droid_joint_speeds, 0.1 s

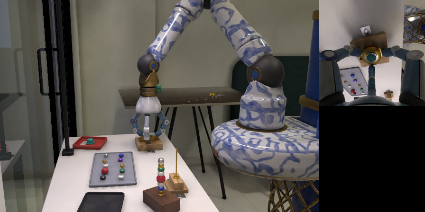R joints 62 38 50 124 -48 40 -115, 410 -128 36, 0 -1 -100, -73 69 0, 51, tips 0 -34 134, 29 17 135, -29 16 135. Torso joints 509. Base. Camera 550 915 385, -16 -96 -22, -99 17 0

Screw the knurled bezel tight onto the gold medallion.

[0.17, 0.18, 0.26, -0.01, -0.27, 0.18, -1.25, 0.64, 0.000, 0.000, 0.000, 0.000, 0.000, 0.000, 0.000, 0.000, 0.000, 0.000, 0.000, 0.000, 0.00]
